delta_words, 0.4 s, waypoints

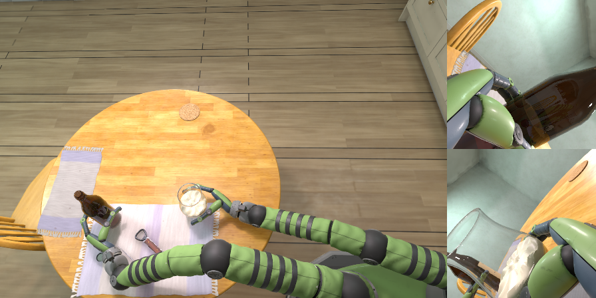R -170 1068 350, -95 3 -31, -31 0 95, 101, tips 15 -15 145, 23 105 144, 6 99 144. L -485 1051 342, 3 0 100, 100 0 -3, 85, tips 15 12 143, 23 -87 144, 6 -88 144. Camera 1152, -4 87 49, 100 5 0

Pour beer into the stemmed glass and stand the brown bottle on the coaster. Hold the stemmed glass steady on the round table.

R right 0 close 4t500505498i500500500m500500500 L left 1 close 18t501487503i500508499m500505499
